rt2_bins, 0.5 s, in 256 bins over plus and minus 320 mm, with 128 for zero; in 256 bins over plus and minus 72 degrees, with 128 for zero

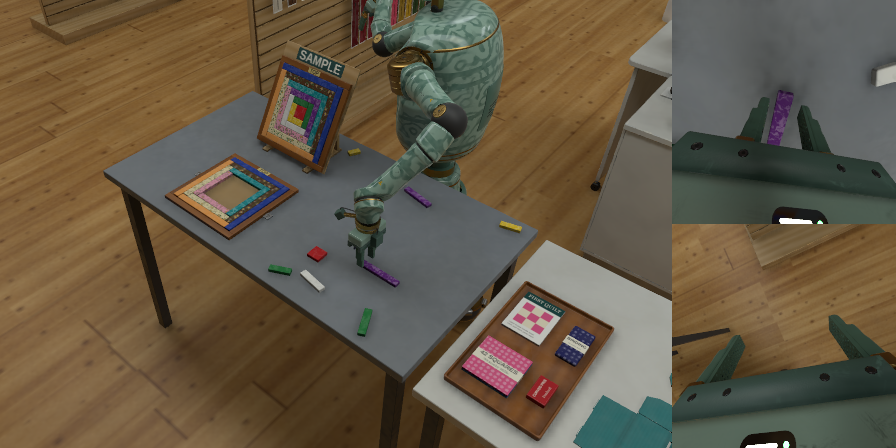R 492 -516 154, 33 -19 -93, -43 -90 3, 110. L 1 652 33, 0 0 -100, -27 -96 0, 38. Base. Camera -474 1837 1313, 32 -67 -67, -90 -44 0

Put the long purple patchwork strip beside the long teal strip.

0 128 128 128 128 128 128 0 128 128 123 128 128 128 166 128 128 128
